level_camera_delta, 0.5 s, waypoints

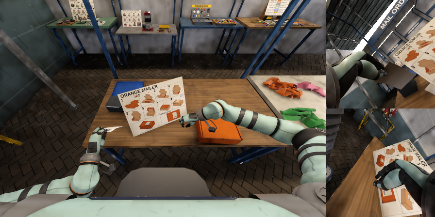R 127 547 307, -8 100 1, -97 -8 23, 6, tips 13 30 105, 18 49 105, 3 49 105. L -269 464 228, -8 58 81, 6 81 -58, 0, tips 13 -35 104, 18 -43 105, 3 -43 105. Base. Head 0 50. Camera 1497, 0 79 62, 100 0 0

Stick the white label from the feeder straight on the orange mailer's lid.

R503500500500500500501t500499500i500500500m500500500 L503499500500500500500t502482492i499513494m500507497 B493416493
